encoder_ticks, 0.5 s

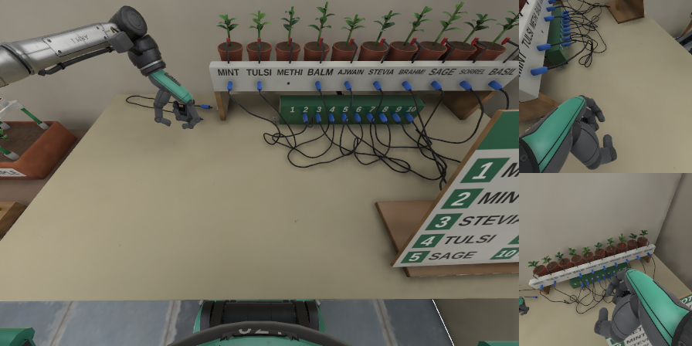R joints 96 82 -19 119 -75 107 -90, 365 -289 426, 21 62 -76, 83 -52 -20, 14, tips 17 26 106, 17 68 108, 6 43 74, -10 41 66, -22 39 60. L joints 105 37 -98 60 -60 93 130, 551 229 78, -42 27 -87, -12 93 34, 14, tips 17 -26 106, 17 -68 107, 6 -43 74, -10 -40 66, -22 -39 60. Torso joints 177. Base. Head 0 43. Camera 171 0 409, 57 0 -82, 0 -100 0
3143,2984,1829,3402,1196,3260,1029,14,17,26,106,17,68,108,6,43,74,-10,41,66,-22,39,60,3246,2471,932,2728,1369,3106,3531,14,17,-26,106,17,-68,107,6,-43,74,-10,-40,66,-22,-39,60,177,0,0,2048,2049,2537

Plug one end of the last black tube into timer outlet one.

3143,2985,1829,3402,1196,3260,1028,14,17,27,105,17,68,108,6,43,74,-10,40,65,-21,39,60,3205,2491,962,2646,1425,3027,3638,14,17,-26,106,17,-68,107,6,-44,75,-11,-40,66,-21,-39,60,177,0,0,2048,2048,2536
